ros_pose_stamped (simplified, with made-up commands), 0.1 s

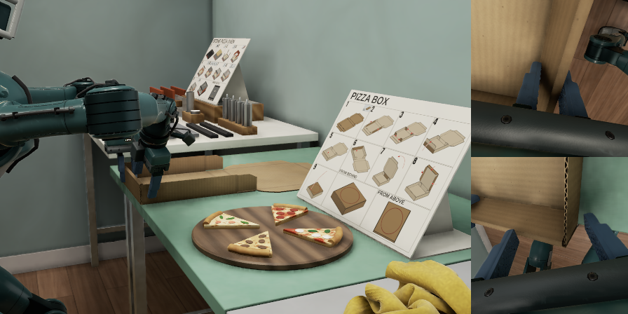R 398 -90 854, -8 44 -89, 16 -88 -45, 80. L 391 77 825, 1 1 -100, -100 0 -1, 21. Base. Camera 117 -1331 1198, 38 90 -22, 92 -39 0
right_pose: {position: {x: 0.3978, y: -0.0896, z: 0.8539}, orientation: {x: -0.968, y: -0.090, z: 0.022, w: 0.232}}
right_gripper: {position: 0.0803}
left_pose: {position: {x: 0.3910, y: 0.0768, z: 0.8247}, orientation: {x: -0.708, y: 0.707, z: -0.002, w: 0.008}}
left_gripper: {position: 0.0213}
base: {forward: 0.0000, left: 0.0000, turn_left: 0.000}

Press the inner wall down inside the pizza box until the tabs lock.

right_pose: {position: {x: 0.3977, y: -0.0899, z: 0.8534}, orientation: {x: -0.968, y: -0.090, z: 0.022, w: 0.232}}
left_pose: {position: {x: 0.3873, y: 0.0774, z: 0.8227}, orientation: {x: -0.708, y: 0.706, z: 0.003, w: 0.004}}
left_gripper: {position: 0.0108}
base: {forward: 0.0002, left: 0.0000, turn_left: 0.000}
